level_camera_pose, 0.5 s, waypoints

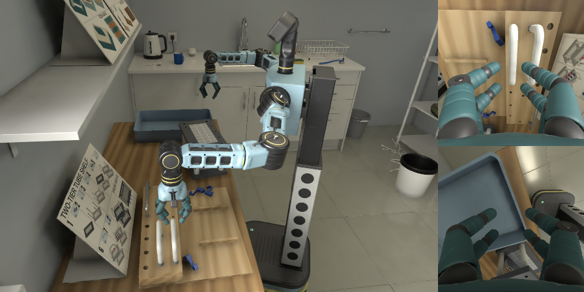R -38 646 1746, 0 100 -1, 97 0 -24, 39, tips 18 -28 131, 19 28 131, -19 27 131, -19 -28 131. L -125 672 744, 0 100 0, -98 0 -18, 29, tips 19 22 131, 19 -23 131, -19 -23 131, -19 23 131. Base. Camera 859, 1 49 87, 100 -2 0
R490661687500600499597500476039t500500500i500500500m500500500r500500500 L469668436500600500402500482029t500500500i500500500m500500500r500500500 B500500500

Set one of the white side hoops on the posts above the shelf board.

R490661686500600500597500476039 L469669435499600500402500482029m500500499r500500499 B499501501
